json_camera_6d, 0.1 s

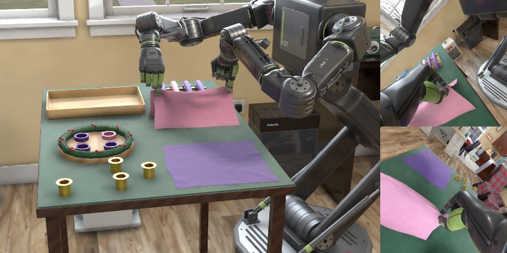R -102 -107 1901, -2 93 38, 17 38 -91, 0, tips 15 37 123, 17 52 123, 6 45 62, -10 43 56, -22 42 51. L 122 -121 1943, -2 93 38, 16 38 -91, 0, tips 16 -40 123, 16 -55 125, 6 -45 63, -10 -43 56, -22 -42 51. Base. Camera 720, 1 -93 -38
{"right": {"position": [-0.102, -0.107, 1.901], "rotation": [0.986, -0.048, 0.160, 0.166, 0.375, -0.912], "gripper": 0.000, "thumb": [0.015, 0.037, 0.123], "index": [0.017, 0.052, 0.123], "middle": [0.006, 0.045, 0.062], "ring": [-0.010, 0.043, 0.056], "little": [-0.022, 0.042, 0.051]}, "left": {"position": [0.122, -0.121, 1.943], "rotation": [0.987, -0.041, 0.154, 0.158, 0.376, -0.913], "gripper": 0.000, "thumb": [0.016, -0.040, 0.123], "index": [0.016, -0.055, 0.125], "middle": [0.006, -0.045, 0.063], "ring": [-0.010, -0.043, 0.056], "little": [-0.022, -0.042, 0.051]}, "base": [0.000, 0.000, 0.000]}

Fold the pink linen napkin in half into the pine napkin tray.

{"right": {"position": [-0.101, -0.152, 1.883], "rotation": [0.986, -0.049, 0.159, 0.166, 0.376, -0.912], "gripper": 0.000, "thumb": [0.017, 0.046, 0.120], "index": [0.018, 0.047, 0.121], "middle": [0.006, 0.045, 0.063], "ring": [-0.011, 0.043, 0.056], "little": [-0.022, 0.042, 0.051]}, "left": {"position": [0.123, -0.165, 1.925], "rotation": [0.987, -0.042, 0.153, 0.157, 0.375, -0.914], "gripper": 0.000, "thumb": [0.016, -0.047, 0.120], "index": [0.018, -0.046, 0.121], "middle": [0.006, -0.045, 0.063], "ring": [-0.010, -0.044, 0.056], "little": [-0.021, -0.041, 0.051]}, "base": [0.000, 0.000, 0.000]}
